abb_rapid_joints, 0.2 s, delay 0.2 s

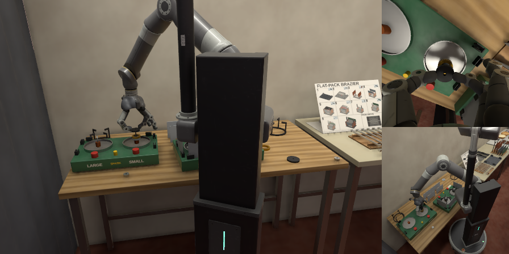R joints -74 44 1 96 -13 47 96, 211 559 145, 0 0 -100, 84 -54 0, 33, tips 0 -30 158, 30 95 176, 0 26 160, -30 95 176. Torso joints 908. Base. Camera -921 -193 656, 87 35 -36, 36 -93 -3
MoveAbsJ [-73.9,43.6,1.2,96.3,-13.4,46.8,96.1], vmax, fine, tool0;
g_MoveTo 32.9;
Set_thumb [0.0,-30.4,158.2];
Set_index [30.3,95.1,175.9];
Set_middle [0.0,25.8,160.4];
Set_ring [-30.3,94.9,176.1];
Set_torso [907.9];
Set_base [0.0,0.0,0.0];

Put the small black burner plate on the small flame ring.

MoveAbsJ [-73.8,43.8,1.3,96.2,-13.3,46.4,96.1], vmax, fine, tool0;
g_MoveTo 18.2;
Set_thumb [0.0,-22.1,154.1];
Set_index [30.3,94.9,176.1];
Set_middle [0.0,12.4,154.4];
Set_ring [-30.3,94.6,176.2];
